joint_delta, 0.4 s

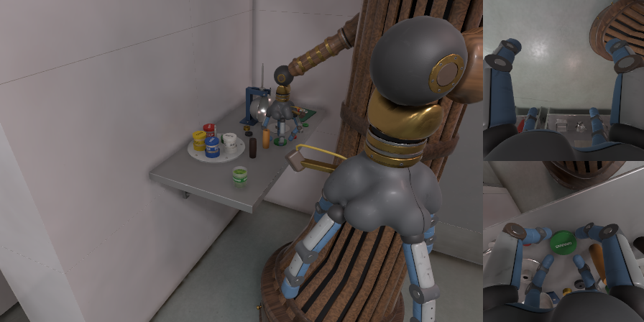R joints 7 -38 26 87 20 -54 -19, 61 -438 29, 0 0 -100, 93 -36 0, 70, tips 0 -45 179, 45 0 179, 0 44 179, -45 0 179. L joints -62 -41 71 116 39 -98 93, 396 517 361, 0 0 -100, 0 -100 0, 195, tips 0 110 179, 110 0 179, 0 -110 179, -110 0 179. Torso joints 745. Base. Camera 657 767 733, -27 -80 -53, -95 33 -1

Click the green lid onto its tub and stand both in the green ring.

R496511501473499516496503t500499500i502500500m500502500r499500500 B500500500
